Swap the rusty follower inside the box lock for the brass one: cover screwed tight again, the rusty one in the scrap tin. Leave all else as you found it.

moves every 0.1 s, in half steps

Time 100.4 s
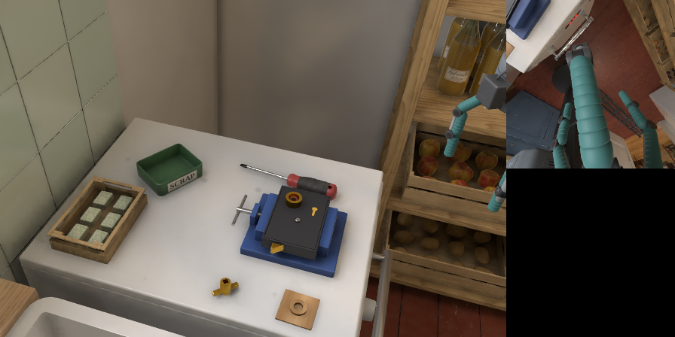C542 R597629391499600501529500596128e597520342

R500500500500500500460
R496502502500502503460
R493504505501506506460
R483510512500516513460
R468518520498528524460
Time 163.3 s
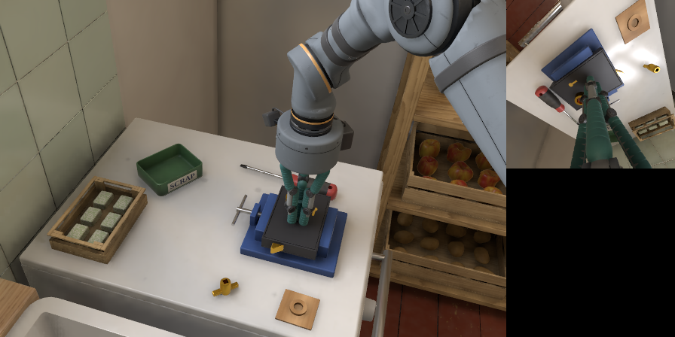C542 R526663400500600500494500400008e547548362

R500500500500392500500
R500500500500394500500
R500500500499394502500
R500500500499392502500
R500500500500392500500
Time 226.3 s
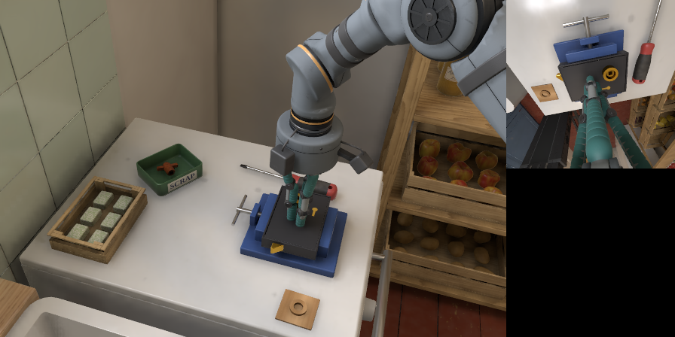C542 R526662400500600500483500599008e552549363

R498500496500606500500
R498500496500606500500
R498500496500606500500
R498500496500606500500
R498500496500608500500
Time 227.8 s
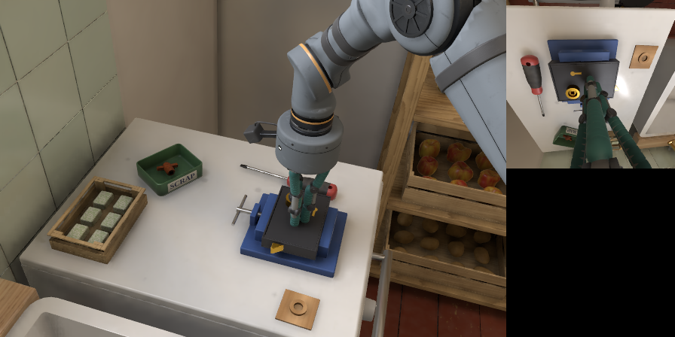C542 R526663400500600500534500406008e547548362

R498500496501606498500
R498500496501606498500
R498500496500606500500
R498500496500606500500
R498500496500602500500
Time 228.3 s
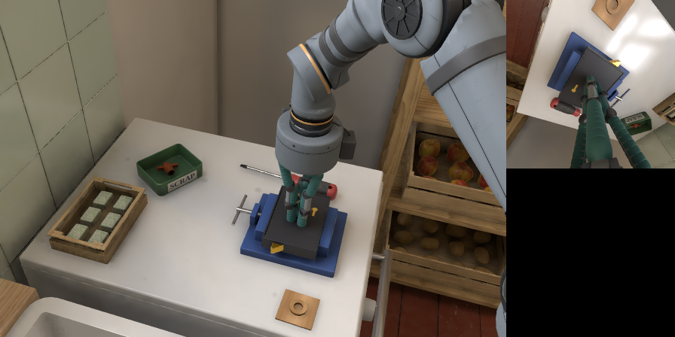C542 R526663400500600500440500420008e545548360

R498500496500578500500
R498500496500550500508
R498500496498524499500
hold
hold
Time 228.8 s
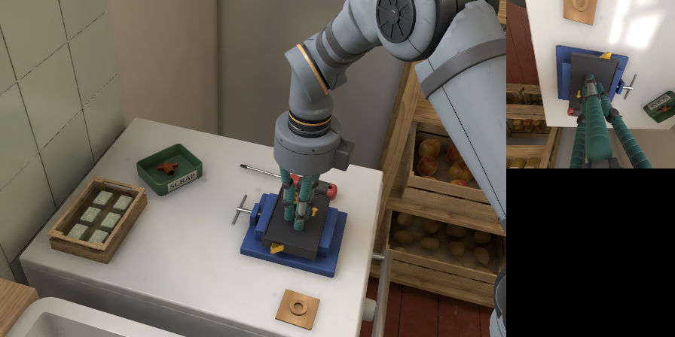C542 R526663399501600500418500443016e544548359

hold
R502500501499492502500
R500498500499478502500
R500498500500446500500
R500500500500416500500
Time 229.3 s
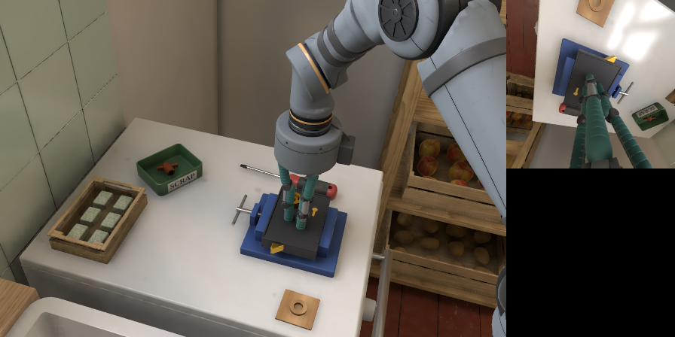C542 R526662399500600500438500422016e544548360

R500500500499398502500e514496509
R502500501499392502500
R502500501499392502500
R498500499499392502500
R498500499499390502500
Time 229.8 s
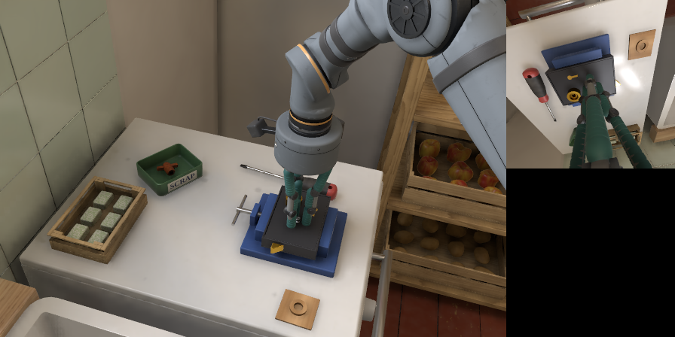C542 R526663399500600500532499405016e546548361

R502500501499390502500
R500500503499392502500
R500500500500392500500
R500500500500392500500
R500500500499390502500
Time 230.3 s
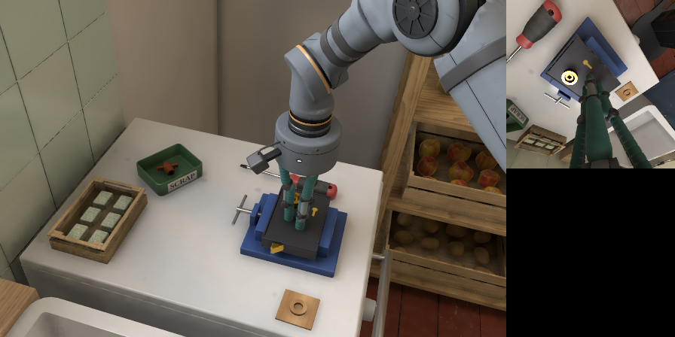C542 R526662399500600500598500478016e548548362

R502500501499390502500
R500500500499392502500
R498500499499392502500
R500500500500392500500
R500500500500390500500
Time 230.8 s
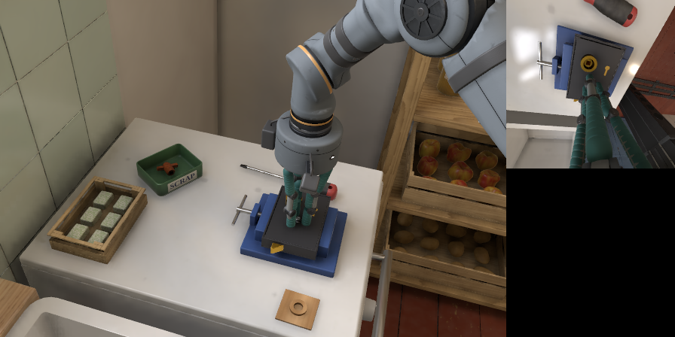C542 R526662399500600501570500572016e550548362

R502500501498390499500
R500500500498392499500
R500500500497392500500
R500500500499390502500e512508504
R502500501499390502500
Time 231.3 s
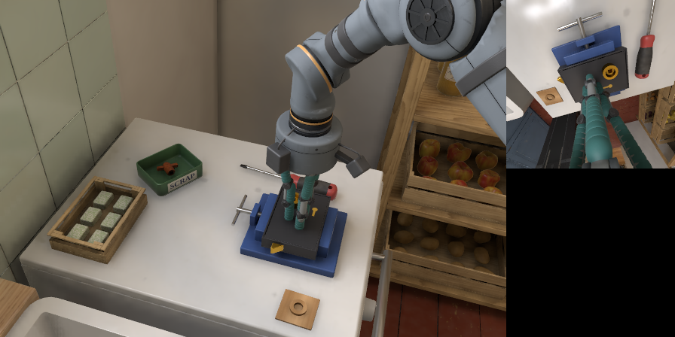C542 R526663399500600500475500597016e551549363

R500500500500392500500
R498500499500392500500
R498500499500390500500
R502500501499390502500
R502500501497392500500
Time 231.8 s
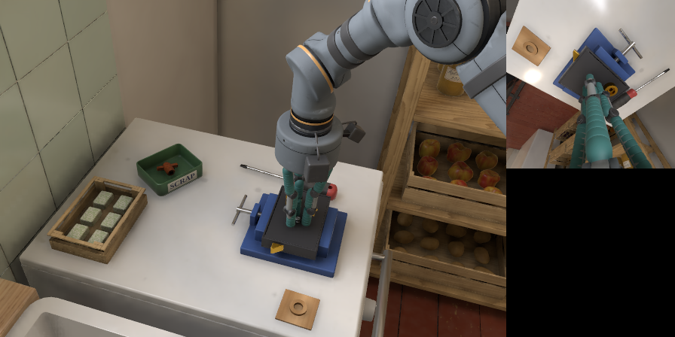C542 R526662399500600500404500529016e553550363

R502500501500398500500
R497500500500420500500
R498500499500446500500
R500500500500474500500
hold
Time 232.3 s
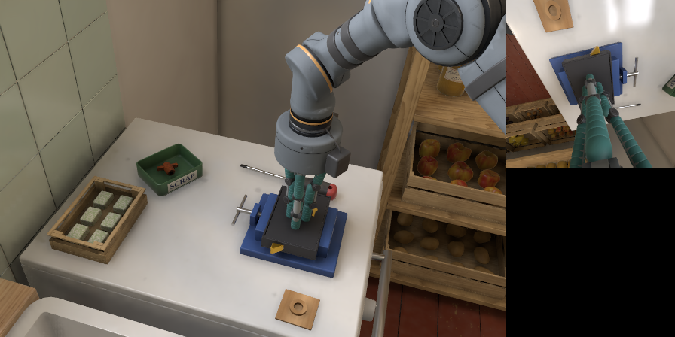C542 R526662399500600500403500476016e553551363

R502500501500500500500
hold
R500500500500500500490
R500500500
hold
R500500500
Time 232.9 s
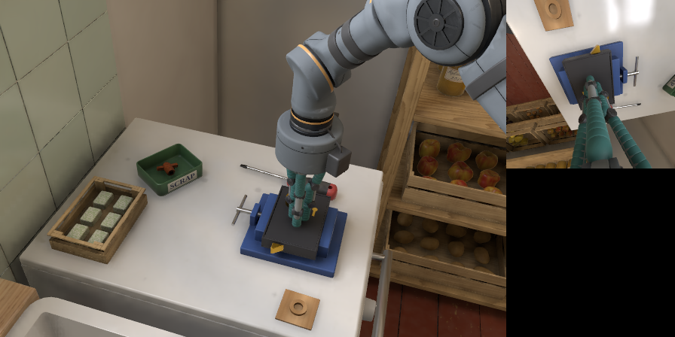C542 R526662400500600500403500476008e553551363

hold
hold
R498500499500500500497
hold
R498500499500502500500
R498500499500516500500
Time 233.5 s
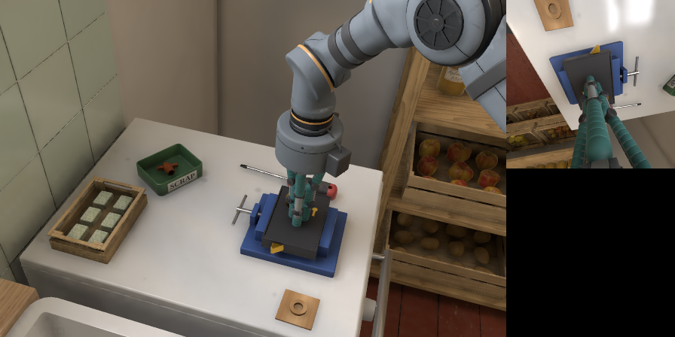C542 R526662400500600500403500477008e553551363

R498500499500536500500
R498500499500566500500
R498500499500592500500
R498500499500604500500e500500500
R498500499500608500500
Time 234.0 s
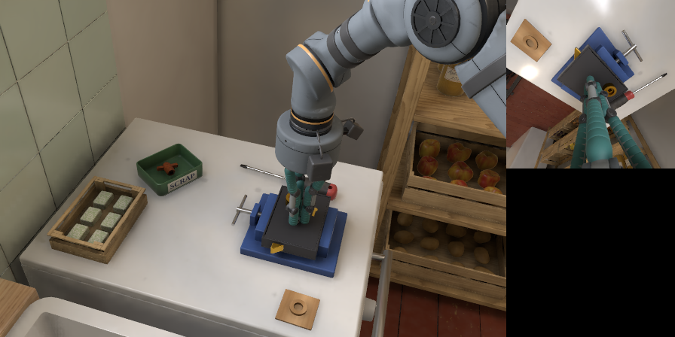C542 R526662400500600500409500541008e553550363

R498500499500608500500
R498500499500608500500
R500500497501608498500
R500500497501608498500
R500500497500606500500
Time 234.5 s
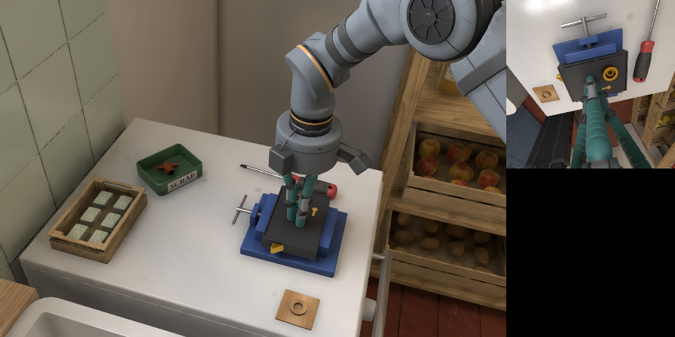C542 R526663400500600500486500599008e551549363

R500500497500606500500
R500500497500608500500
R500500497500608500500
R500500497500608500500
R500500497500608500500e500500500
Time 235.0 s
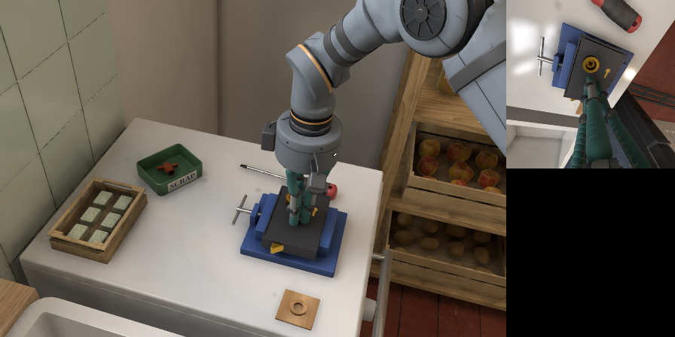C542 R526663400500600500576500565008e550549363

R500500497500608500500
R500500497500608500500
R500500497500608500500
R500500497500606500500
R500500497500606500500
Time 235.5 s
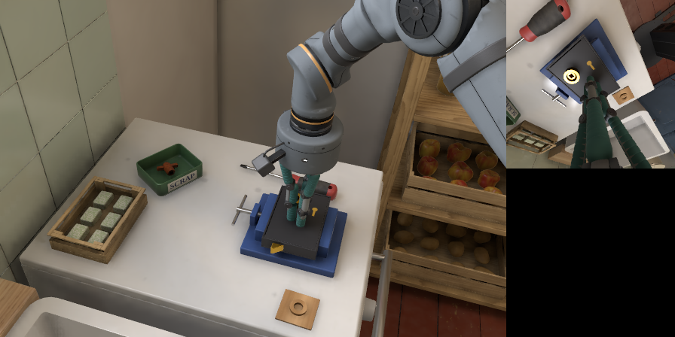C542 R526663400500600500596500470008e549548362

R500500497501608498500
R500500497501608498500
R500500497500608500500
R500500497500608500500
R498500496500608500500
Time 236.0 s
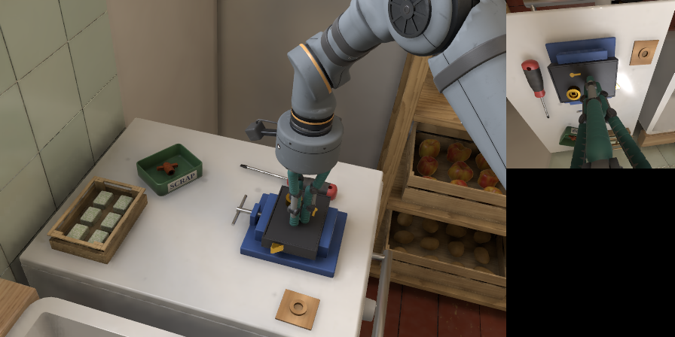C542 R526663400500600500526500403008e546548361

R498500496500606500500
R498500496500606500500
R498500496500608500500e498500499
R498500496500602500500
R498500496498578499500
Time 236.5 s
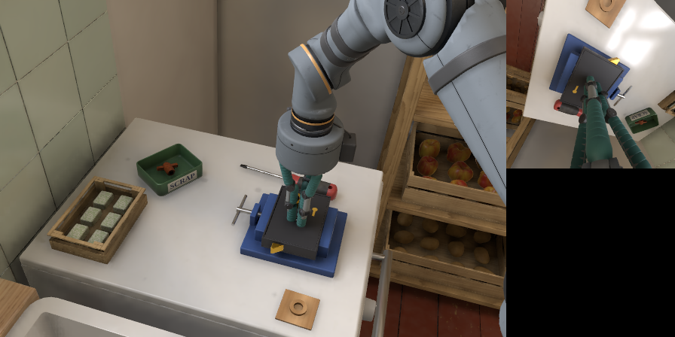C542 R526663400499600500434500425008e545548360

R498500496498552499508
R498500496500526500500
hold
hold
hold
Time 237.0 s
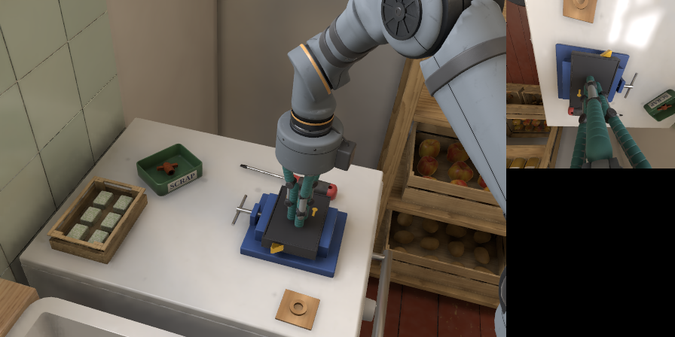C542 R526663400500600500417500444009e545548360

hold
hold
hold
R502500501500498500500
R502500501500492500500
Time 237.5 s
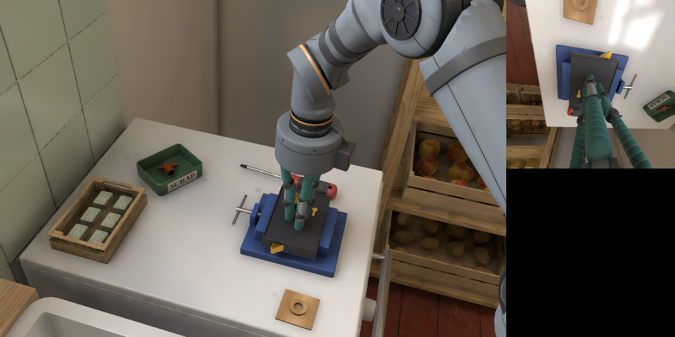C542 R526663400500600500418500443016e545548360

R500500500500478500500
R500500500500446500500
R500500500500416500500
R500500500500398500500
R500500500497392500500
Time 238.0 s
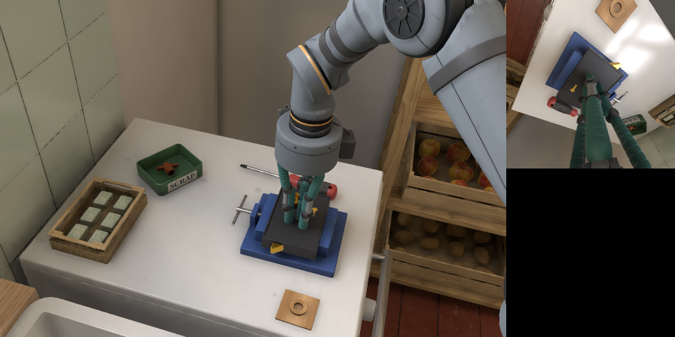C542 R526663400500600500463500407016e545548360

R500500500497392500500
R502500501499392502500
R500500500499390502500
R500500500500390500500
R499500502500392500500
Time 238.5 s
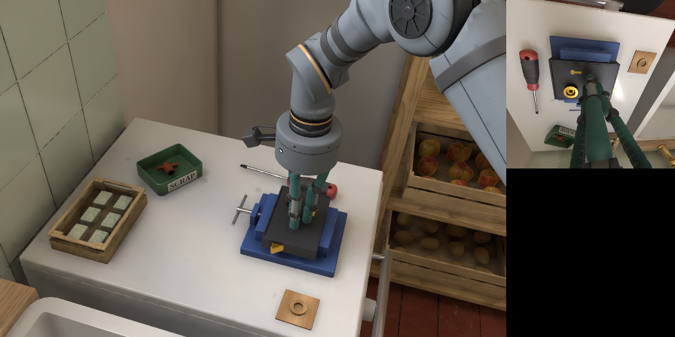C542 R526663400500600500560500420016e547548362

R500500500499392502500
R500500500499392502500
R502500501499392502500
R500500500499390502500
R500500500499390502500
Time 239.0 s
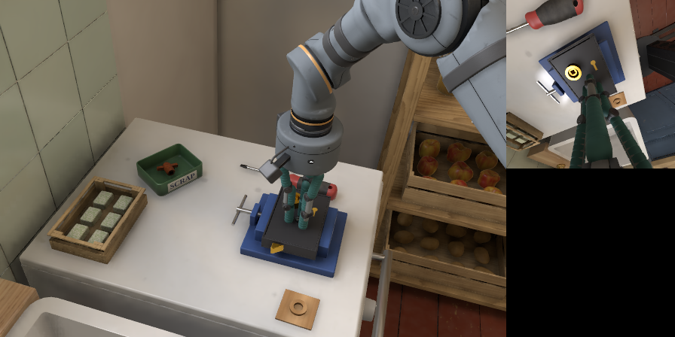C542 R526663400500600500600500509016e549548362

R500500500500390500500
R500500500500392500500e510506503
R500500500498392499500
R502500501498392499500
R500500500499390502500
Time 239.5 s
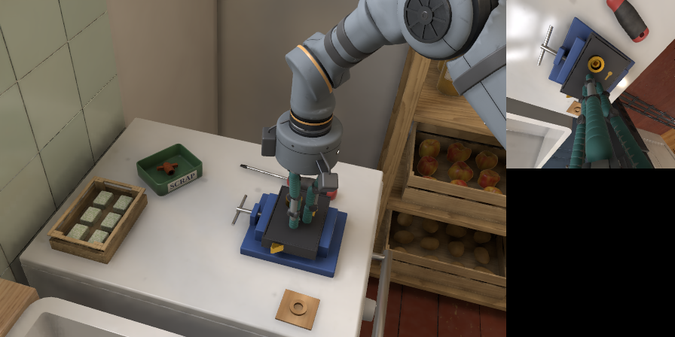C542 R526663400500600500545500589016e551549363

R500500500499390502500
R500500500500392500500
R500500500500392500500
R499500502498390499500
R500500500498390499500
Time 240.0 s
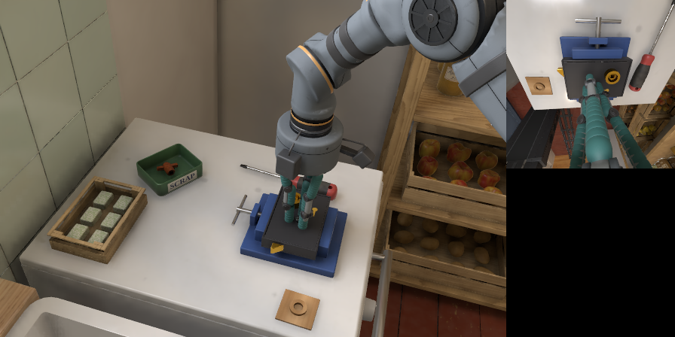C542 R526663400500600500447500585016e552550363

R500500500499392502500
R500500500499392502500
R502500501500392500500
R500500500500396500500
R500500500500418500500
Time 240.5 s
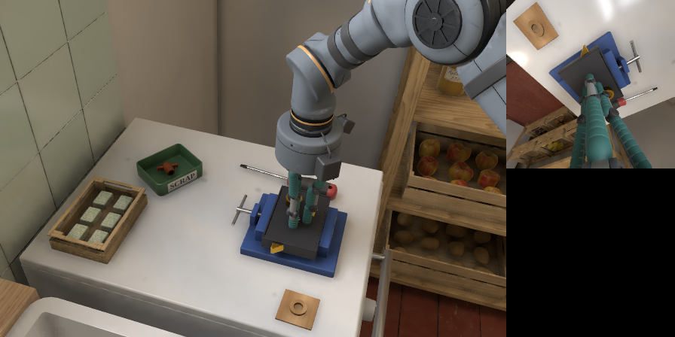C542 R526663400500600500400500501016e553550363

R500500500500448500500
R500500500500474500500
hold
hold
R500500500500500500491
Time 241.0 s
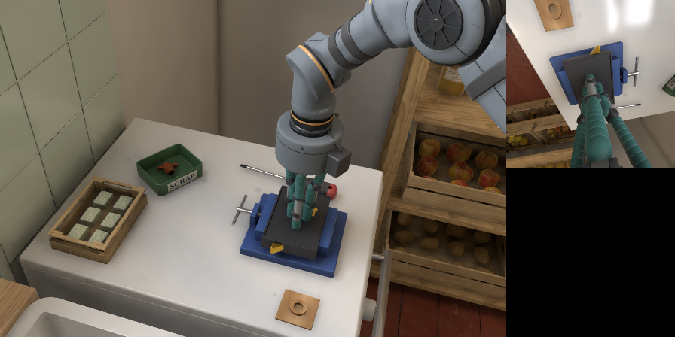C542 R526663400500600500403500476016e553551363

hold
hold
hold
R498500499500502500497
R498500499500502500497
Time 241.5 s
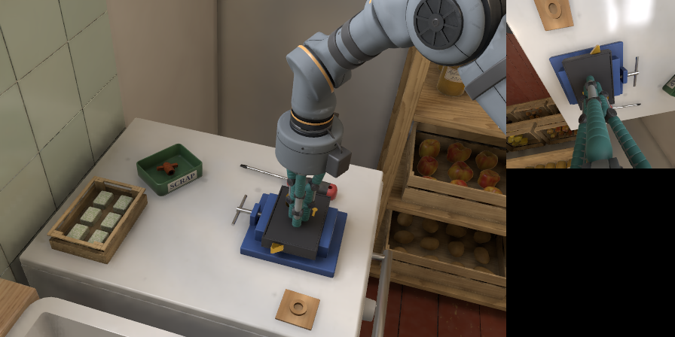C542 R526663400500600500403500476008e553551363

hold
hold
R498500499500502500500
R498500499500516500500
R498500499500534500500
R498500499500566500500e504506501
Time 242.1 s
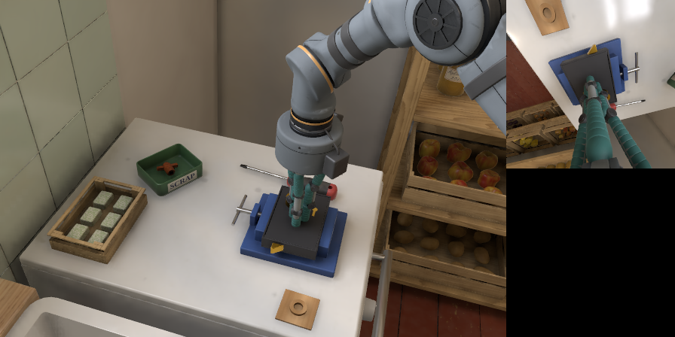C542 R526663400500600500401500489008e553551363

R498500499500592500500
R498500499500604500500
R498500499500608500500
R500500497500608500500
R500500497500608500500
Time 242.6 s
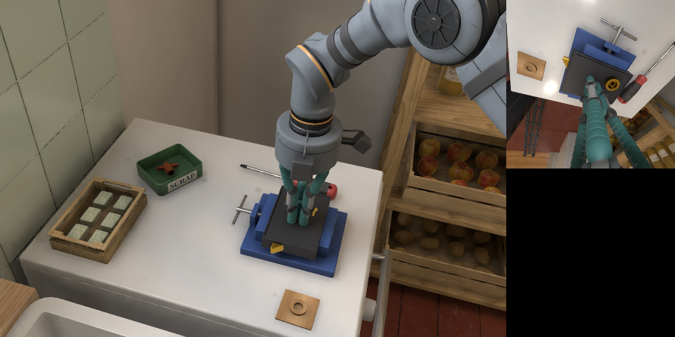C542 R526663400500600500432500573008e553550363

R500500497500608500500
R500500497500608500500
R500500497500606500500
R500500497500606500500
R500500497500608500500
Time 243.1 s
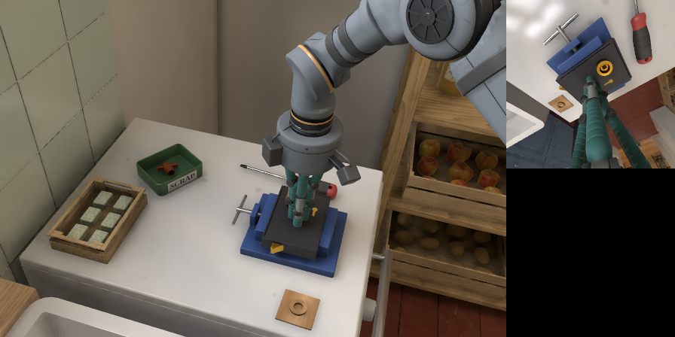C542 R526663400500600500525500597008e551549363

R500500497500608500500
R500500497500608500500
R500500497500608500500
R500500497500608500500
R500500497500608500500
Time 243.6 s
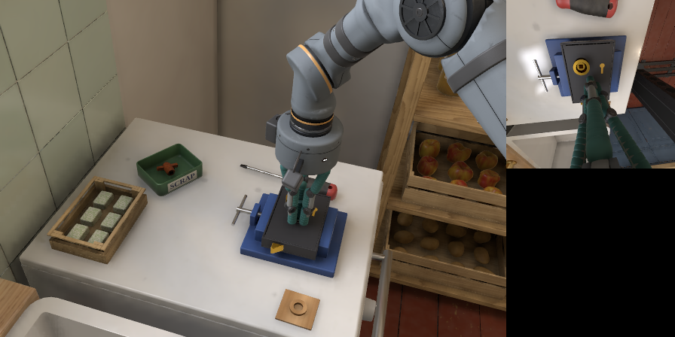C542 R526663400500600500595500530008e549548362

R500500497500608500500
R500500497500608500500
R500500497500606500500
R500500497500606500500
R500500497500608500500e498500499
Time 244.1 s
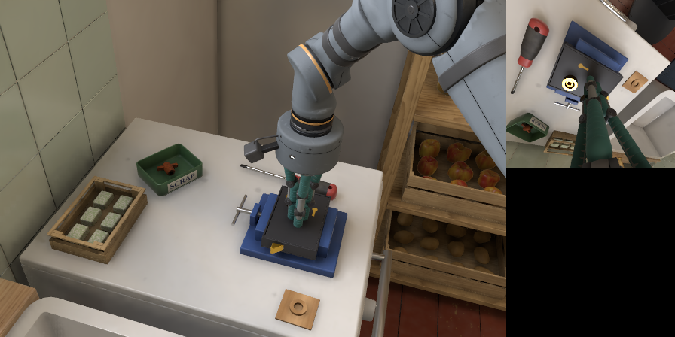C542 R526663400500600500577500436008e547548362

R500500497500608500500
R500500497500608500500
R498500496498608499500
R498500496498608499500
R498500496501608498500
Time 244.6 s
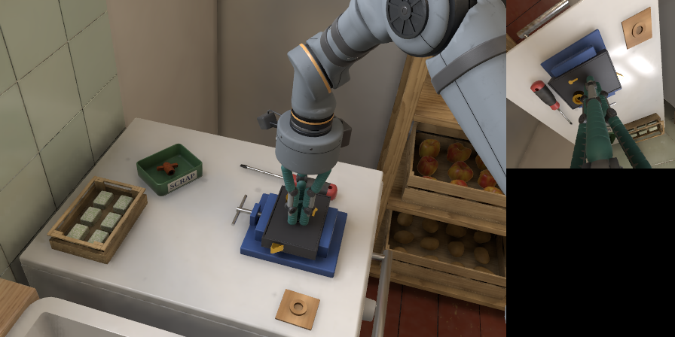C542 R526663400500600500486500401008e546548361

R498500496501606498500
R498500496500602500500
R498500496500578500500
R498500496500550500508
R498500496500526500500
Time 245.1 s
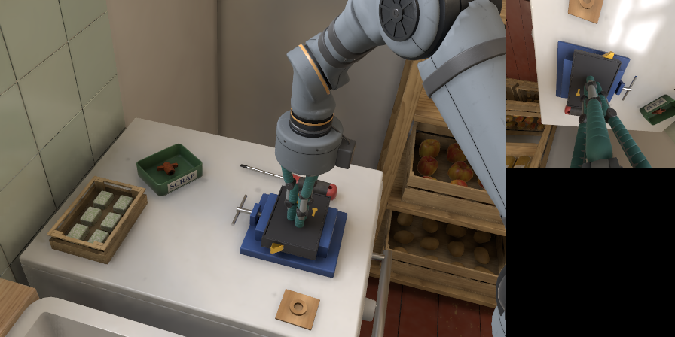C542 R526663400500600501420500440009e544548360

hold
hold
R502500501499498502500
R502500501499490502500
R502500501500478500500
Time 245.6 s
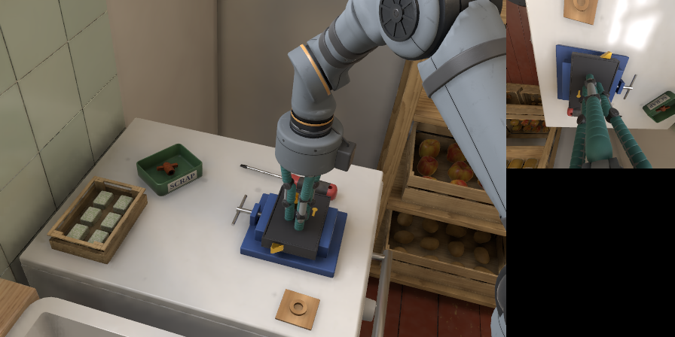C542 R526663400499600500419499441016e545548360

R500500500500446500500
R500500500500416500500e508498509
R502500501500398500500
R502500501500392500500
R500498500499392502500
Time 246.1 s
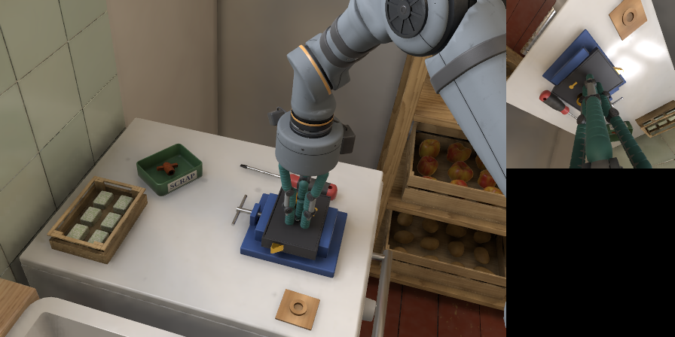C542 R526663400500600500482500402016e546548361

R498498499497392500500
R502500501500392500500
R502502501500390500500
R500500500499390502500
R498500499499392502500
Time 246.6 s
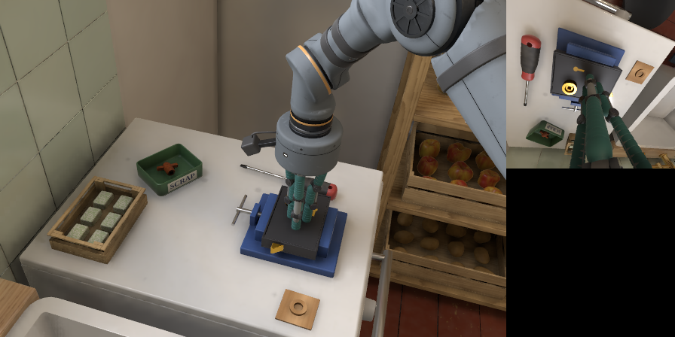C542 R526663400500600500575500434016e547548362

R500500500499392502500
R500500500498390499500
R500500503498390499500
R499500502499392502500
R500500500499392502500
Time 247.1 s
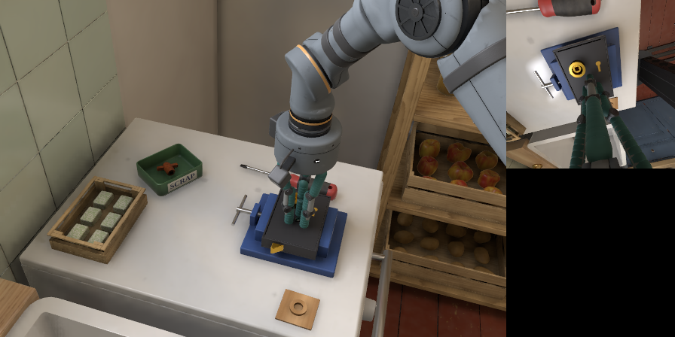C542 R526663400500600500596500529016e549548362

R501500498499390502500
R500500500500390500500e514506501
R500500500500392500500
R502500501497392500500
R500500500497392500500
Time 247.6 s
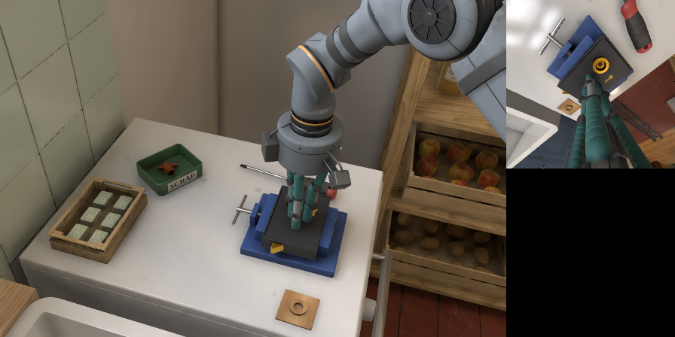C542 R527663400500600500525500597016e551550363

R497500500500390500500
R500500500500390500500
R503500500500392500500
R500500500499392502500
R500500500497390500500
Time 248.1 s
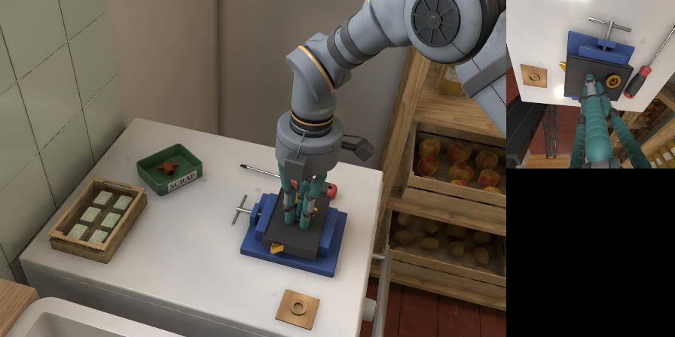C542 R526663400500600500431500572016e553550363

R500500500498390499500
R500500500500392500500
R500500500500396500500
R500500500500420500500
R500500500500448500500
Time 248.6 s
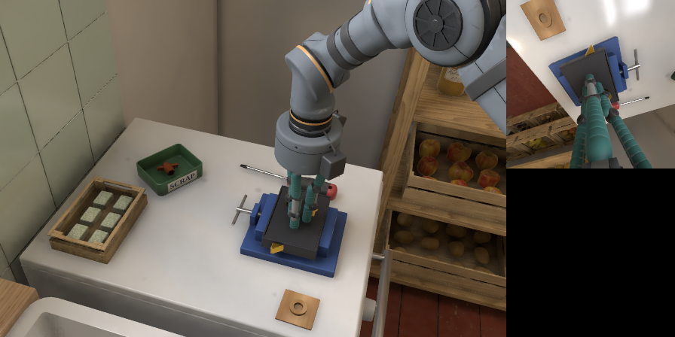C542 R526663400500600500401500487016e553551363

R500500500499474502500
hold
R502500501500500500500
hold
R500500500500500500490
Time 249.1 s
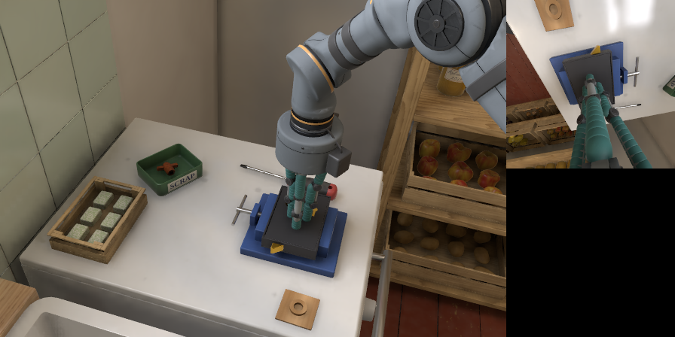C542 R526663400500600500403500476016e553551363

hold
R500500500
hold
hold
hold
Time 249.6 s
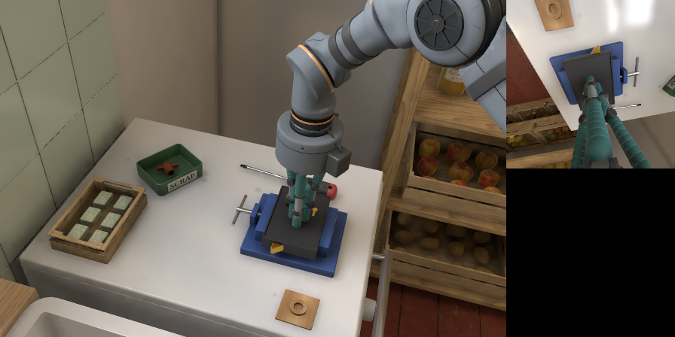C542 R526663400500600500403500476008e554551363

R498500499500500500497
hold
R498500499500504500500
R498500499500516500500
R498500499500536500500
